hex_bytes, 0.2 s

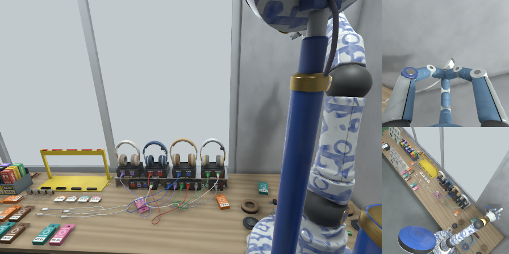R 505 -79 993, 21 21 96, 87 -48 -9, 0, tips 0 -10 133, 5 3 131, -7 5 133. Base. Camera 784, -1 33 94, 100 4 0

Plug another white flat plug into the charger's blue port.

800800800800800800FFF80080080080080080080080080079A938800
